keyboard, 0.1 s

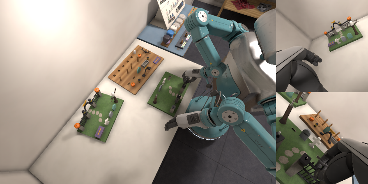R 303 833 498, -6 100 4, -88 -7 47, 0, tips 14 37 124, 21 52 125, 4 52 125. L 168 618 152, 0 100 0, 100 0 9, 96, tips 15 12 123, 21 -106 124, 4 -106 125. Base. Camera 941, -2 89 45, 100 2 0

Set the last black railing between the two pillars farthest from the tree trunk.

R> f2
